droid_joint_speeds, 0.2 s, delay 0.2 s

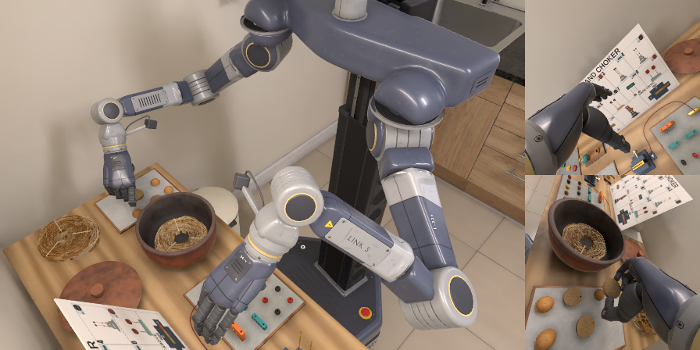R joints 61 51 -67 79 79 -83 -62, 495 -263 876, 0 -1 -100, 36 93 -1, 21, tips 17 21 106, 17 71 107, 6 44 67, -10 40 59, -21 40 54. L joints 55 70 -56 110 54 -99 35, 492 251 1076, 0 0 -100, -100 0 0, 96, tips 15 12 123, 21 -106 124, 4 -106 125, -13 -107 122, -28 -104 102. Torso joints 592. Base. Camera 635 554 1713, -40 -58 -71, -81 58 -1

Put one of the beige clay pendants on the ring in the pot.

[0.08, -0.34, -0.32, 0.83, -0.52, 0.11, 0.91, 0.93, 0.000, 0.000, 0.000, 0.000, 0.000, 0.000, 0.000, 0.000, 0.000, -0.002, 0.004, -0.005, -0.001, 0.004, -0.005, -0.01, 0.01, 0.01, -0.01, 0.01, -0.01, 0.00, 0.00, 0.000, 0.000, 0.000, 0.000, 0.000, 0.000, 0.000, 0.000, 0.000, 0.000, 0.000, 0.000, 0.000, 0.000, 0.000, -0.005, 0.000, 0.000, 0.00]
